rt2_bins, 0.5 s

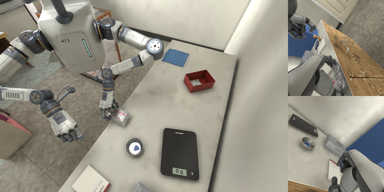R 500 -53 983, 34 10 -94, 79 51 34, 19, tips 17 23 106, 17 71 108, 6 44 74, -10 40 66, -21 39 60. L 364 88 892, 23 24 -94, -72 70 0, 74, tips 15 -2 124, 24 -90 125, 6 -91 126, -10 -42 57, -22 -41 52. Camera 762 184 1533, -57 13 -81, 27 96 -4

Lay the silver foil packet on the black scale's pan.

0 128 128 128 128 128 128 205 128 128 128 128 128 128 128 128 128 128 128 128 128 128 128 147 147 145 120 123 126 98 128 128 128 128 128 128 128 128 128 127 127 128 128 127 127
